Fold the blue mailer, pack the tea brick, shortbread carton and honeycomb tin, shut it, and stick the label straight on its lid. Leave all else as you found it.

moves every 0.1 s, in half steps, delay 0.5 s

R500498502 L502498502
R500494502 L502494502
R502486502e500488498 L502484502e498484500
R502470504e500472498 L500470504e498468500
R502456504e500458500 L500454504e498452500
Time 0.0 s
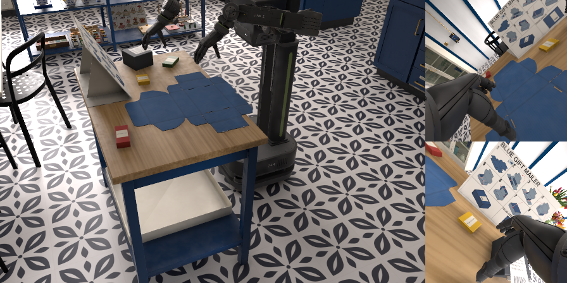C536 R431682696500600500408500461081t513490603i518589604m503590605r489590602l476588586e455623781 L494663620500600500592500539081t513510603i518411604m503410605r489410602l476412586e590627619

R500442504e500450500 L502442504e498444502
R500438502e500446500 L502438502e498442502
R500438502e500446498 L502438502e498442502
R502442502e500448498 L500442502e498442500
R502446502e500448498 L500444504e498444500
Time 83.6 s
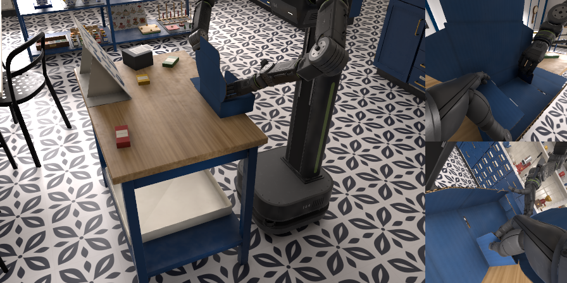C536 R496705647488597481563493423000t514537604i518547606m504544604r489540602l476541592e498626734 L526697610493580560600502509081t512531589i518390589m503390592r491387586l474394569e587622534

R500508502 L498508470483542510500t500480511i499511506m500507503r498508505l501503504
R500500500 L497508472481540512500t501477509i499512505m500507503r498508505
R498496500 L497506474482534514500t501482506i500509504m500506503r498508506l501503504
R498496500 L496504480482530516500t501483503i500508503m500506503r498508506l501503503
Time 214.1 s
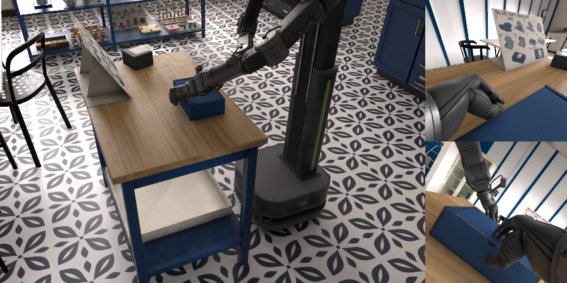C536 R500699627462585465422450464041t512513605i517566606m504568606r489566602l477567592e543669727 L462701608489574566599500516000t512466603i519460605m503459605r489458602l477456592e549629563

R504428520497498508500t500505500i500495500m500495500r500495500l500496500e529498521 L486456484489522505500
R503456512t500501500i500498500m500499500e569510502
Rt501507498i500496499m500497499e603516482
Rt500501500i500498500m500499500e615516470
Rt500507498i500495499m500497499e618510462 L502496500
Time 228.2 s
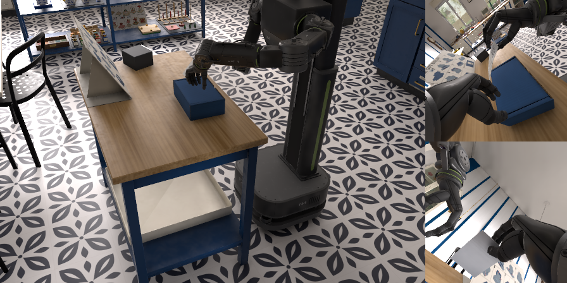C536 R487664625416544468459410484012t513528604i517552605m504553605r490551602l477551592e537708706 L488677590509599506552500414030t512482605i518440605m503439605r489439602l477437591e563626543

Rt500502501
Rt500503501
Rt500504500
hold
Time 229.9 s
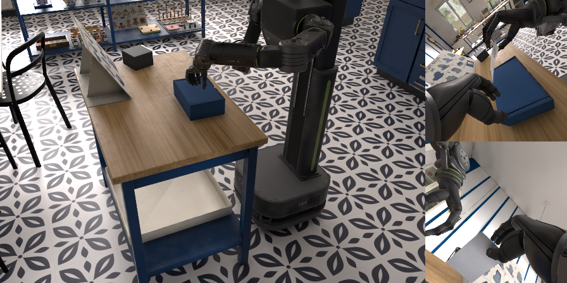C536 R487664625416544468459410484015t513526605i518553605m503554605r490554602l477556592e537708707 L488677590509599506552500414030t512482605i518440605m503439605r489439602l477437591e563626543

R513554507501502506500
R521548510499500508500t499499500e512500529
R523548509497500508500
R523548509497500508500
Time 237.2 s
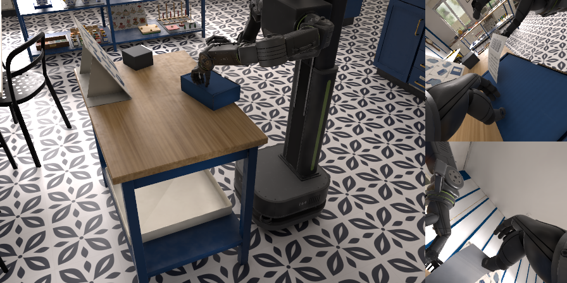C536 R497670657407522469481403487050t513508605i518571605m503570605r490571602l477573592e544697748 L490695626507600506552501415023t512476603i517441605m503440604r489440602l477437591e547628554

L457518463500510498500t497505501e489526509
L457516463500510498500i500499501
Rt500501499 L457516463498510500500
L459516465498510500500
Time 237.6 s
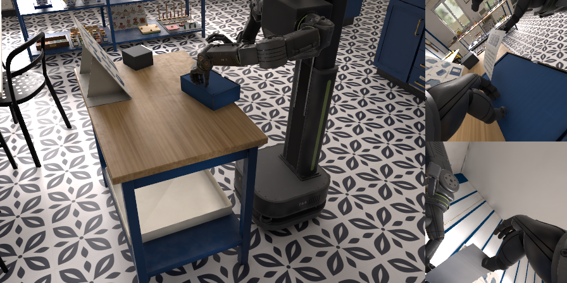C536 R497668658407518469485402488050t513508605i518571605m503570605r490571602l477573592e543697749 L489695625508600506550501413023t515476603i517441605m504441604r489439602l477437591e547630554

L464512468496510500500t499502500i499498501m500499500
L469510474496508500500
L478504481498506500500i499497501
Rt500499501 L484498486i500499500
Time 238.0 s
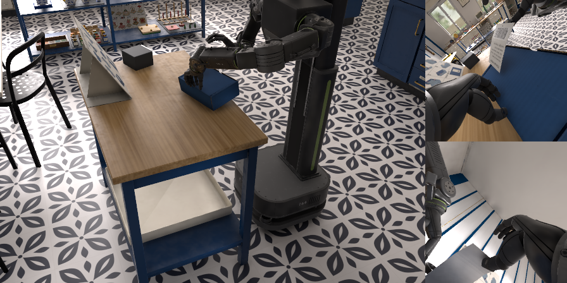C536 R497668657407519469484402488050t513508605i518571605m503570605r490571602l477573592e543697749 L483695620509599506545501411026t514479604i518441604m503441605r489439602l477437591e546634555

hold
L498498496500502502500i500501500
hold
L500500500
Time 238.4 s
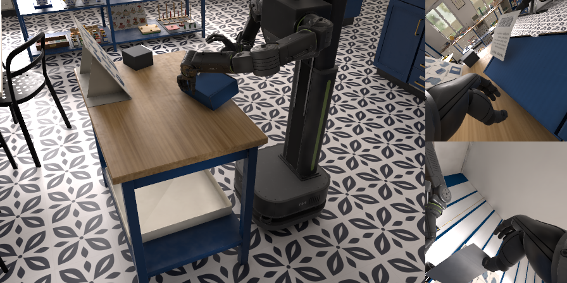C536 R496668657407519469484402488049t513509604i518571605m503570605r490571602l477573592e543697749 L476697614510599505540500408029t513481604i518440605m503439605r489439602l477437591e543637558

hold
hold
hold
R504502481498494498500 L506460499498486500500e507468489
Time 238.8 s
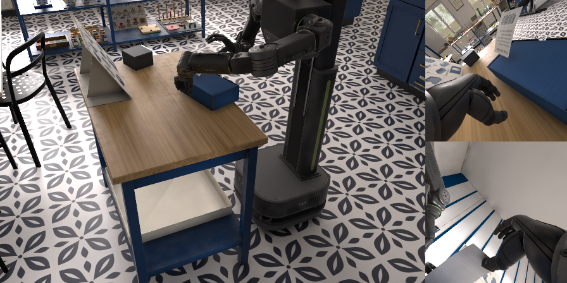C536 R497668657407519469484402488050t512508605i518571605m503570605r490571602l477573592e543697749 L474697613510599504538500408030t513482604i518439605m503439605r489439602l477437591e542638559

R505504461494488497500t501501500 L514422500498474500500e523436475
R508504449493482495500 L541408505500464500500
R510506446493482495500 L574422509500460500500
R505514459496486497500 L600446514502460500500
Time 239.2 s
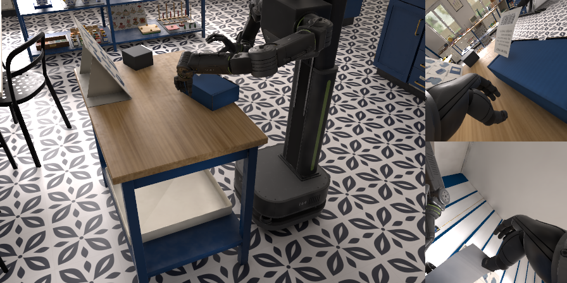C536 R497668657407519469484402488050t513508605i518571605m503570605r490571602l477573592e543697749 L473697613509599504538501407030t513482604i517440606m503439605r489439602l477437591e542639559

R501524476 L615464516502460500500e579420454
R501532494500498498500 L621474518502460498500
R504538503502500498500t499500500 L617478518502462498500
R509540509503500496500 L584486514502474498500
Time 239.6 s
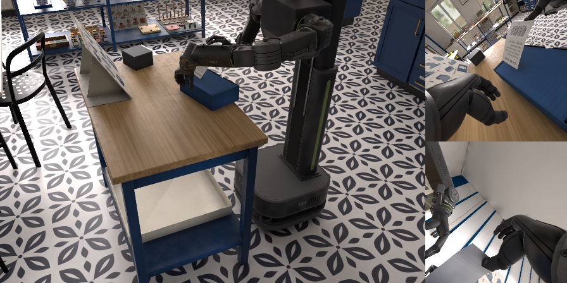C536 R497669652409519464483402490050t513508605i518571605m503570605r490571602l477573592e542699745 L476688613509600504548500412030t513482604i517440606m503439605r489439602l477437591e545630556

R511540509 L547492508
R511540509503500496500e504492514
R511538507
R509526507
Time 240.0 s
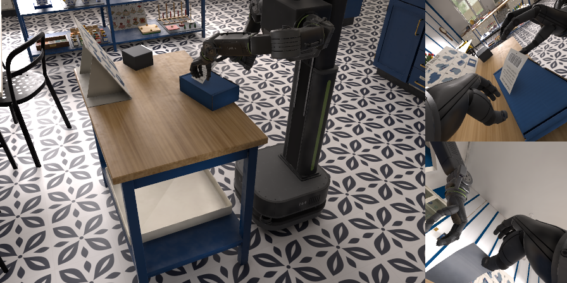C536 R498672647411520458482402491050t513508605i518571605m503570605r490571602l477573592e542700742 L493680615506600506568500427030t513482604i517440606m503439605r489439602l477437591e559616548

hold
R504504502
hold
hold
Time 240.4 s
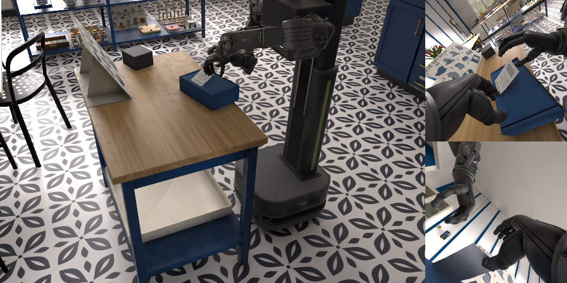C536 R499679648412522458481403489050t513508605i518571605m503570605r490571602l477573592e543699745 L503678617506599508576501435030t513482604i517440606m503439605r489439602l477437591e565610546

Rt500499500
R502504502 L489510511
R502510502 L465532530
R504516503 L444548551
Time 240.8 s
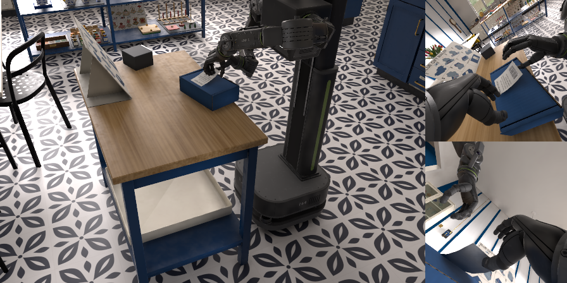C536 R500682649412523459480403488050t512508605i518571605m503570605r490571602l477573592e543699746 L503678617507599508576500435030t513482604i517440606m503439605r489439602l477437591e565610546

R504520503498502498500 L431552567e407520562
R504516503 L431548577e408522570
R504510502 L431540583e412524575
L444536569e429522567
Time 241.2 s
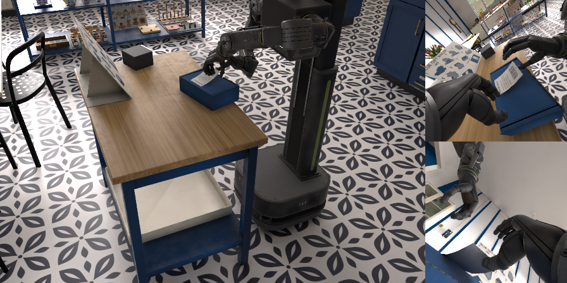C536 R500683648412523459480403488050t512508605i518571605m503570605r490571602l477573592e543699746 L503679617507599508576500435030t513482604i517440606m503439605r489439602l477437591e564610546

L467534544
Rt501500500 L486532520
L499532506
Rt500501500 L500526500
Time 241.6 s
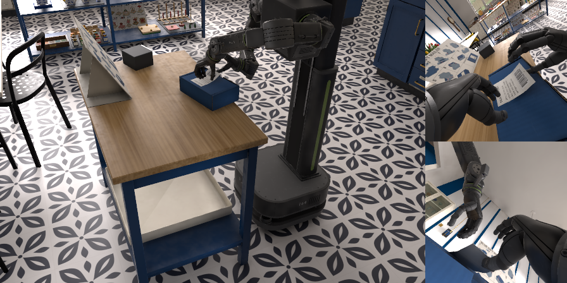C536 R500686649412524459479403489050t512508605i518571605m503570605r490571602l477573592e544699746 L492687627508599508576499435030t513482604i517440606m503439605r489439602l477437591e550614555

L502520500
hold
hold
L504504498m500498502
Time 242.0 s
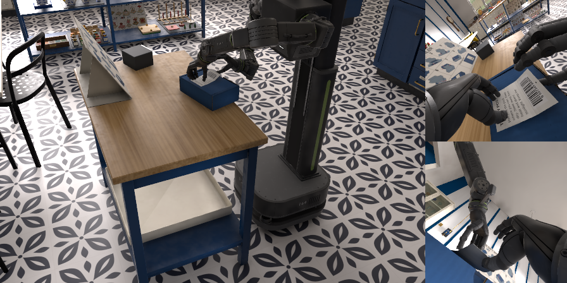C536 R500686649412524459479403490050t513508605i518571605m503570605r490571602l477573592e545699745 L485693635507599508576499435030t513482604i517440606m503439605r489439602l477437591e541617564

L504486498
L515478508m500497503
L538480528
L547494537m500501500e497482510
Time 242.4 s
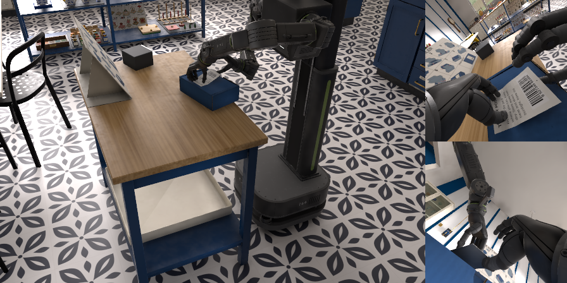C536 R501686649412523459479403490050t513508605i518571605m503570605r490571602l477573592e544699745 L485695636506600508576501435030t513482604i517440606m503441604r489439602l477437591e540618564

L536512528e493498509
L518524514m500501499e491512507
L506530503e492520503
L504526500
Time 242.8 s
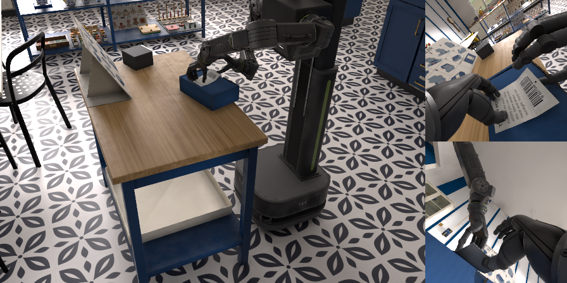C536 R500686649412524459479403490050t513508605i518571605m503570605r490571602l477573592e544699745 L485694636507599508576500435031t513482604i517440606m503439606r489439602l477437591e541617564

L504524500
Rt500501499
Rt500502499
R504498503
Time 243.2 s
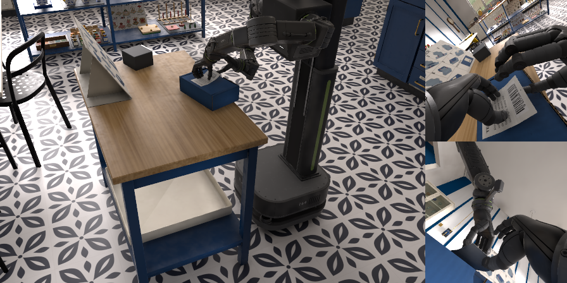C536 R501686649412524459479403490050t513508605i518571605m503570605r490571602l477573592e544699745 L491694641506600508576500435030t513482604i517440606m503439606r489439602l477437591e540616565

R511498509t500503500 Li501499500
R516498512t500504500 Lt500499501m500499503
R520498516t499505500
R520496516t499507500 Li500500499m500498502
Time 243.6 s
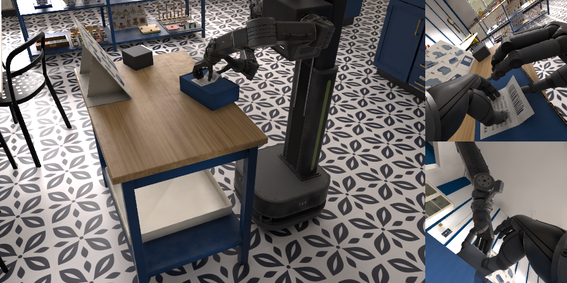C536 R501686649412523459479403490052t513506605i518571605m503570605r490571602l477573592e544699745 L491695641506600508576501435030t512482604i517440606m503440604r489439602l477437591e539617565

Rt498508500 Lt500493499i499504499m500499501
Lt500488498i499506499m500500501
Rt498502500 Lt500491498i500504500
Rt500498500
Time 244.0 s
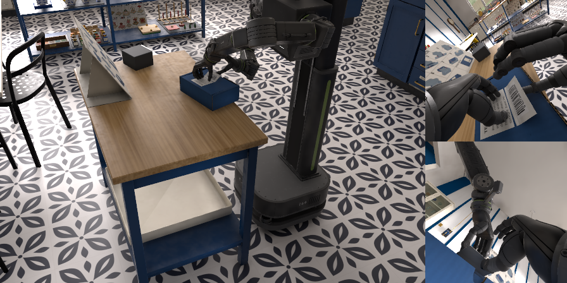C536 R501687650412523459479403490054t514504604i518571605m503570605r490571602l477573592e545699746 L491695641506600508576501435031t513483604i518440605m503440604r489439602l477437591e539617565

Lt500494499i500499500m500501501
Lt500498500i500498500
Lt500500501i500497500
R498502498t500499500 Lm500499502
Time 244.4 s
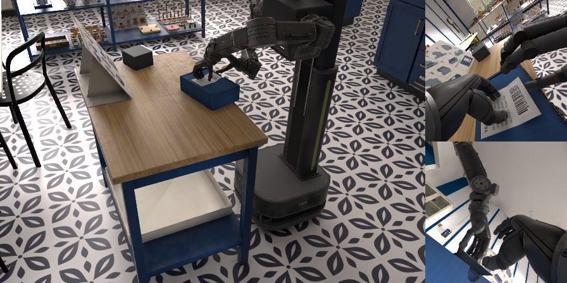C536 R504686652412523459479403490047t513510604i518571605m503570605r490571602l477573592e546698748 L491695641506600507576500435028t513482604i517442605m504440604r489438602l477437591e539617566

Lt500501501
hold
Lt500502500i500499500
hold
hold
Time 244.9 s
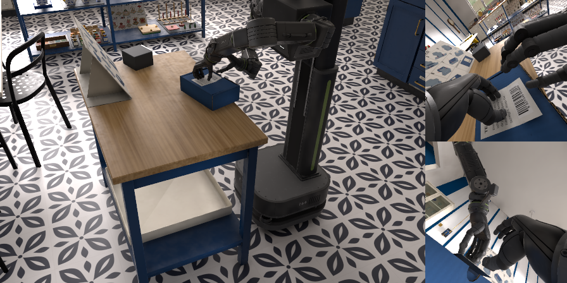C536 R504686652412523459479403490049t512509604i518571605m503570605r490571602l477573592e546698748 L491695641505600508576501435025t513479604i518442605m504441603r489439601l477437591e539617565

R513500510503496496500t500506500i500494500m500495500r500494500l500494500 L506498499t500500501
R527500521507490489500t500511500i500489500m500489500r500489500l500489500 L510478503500502496500t500495500i500503500m500500502
R538504530508488487500t500512500i500488500m500488500r500488500l500489500 L524472515t500493499i500504500m500501501
R542508529508486485500t500508500m500492500 L540474529t500504500i500499500m500499500
R539520522508486485500t501504499i500498499m501500500r500495500l500495500 L551486538i500497501
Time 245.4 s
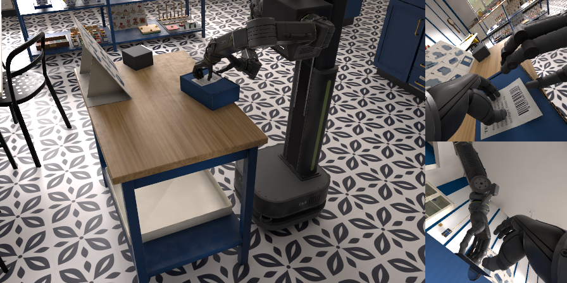C536 R504686652412524459479403490050t512508604i518571605m503570605r490571602l477573592e546698748 L491695641505600508576501435026t513479603i518440605m504441603r489439601l477437591e539617565

R531532508508486485500t500499500i500498500m500499500r500498500l500498500 L551496538e494504503
R522542497510486485500t500501500i500499500r500498500l500497500 L535510526e491512507
R517546492510488485500t500505499i500497500 L520524514e490522503
R515548490510488485500t500501500i500499500m500499500 L509532505e490530503
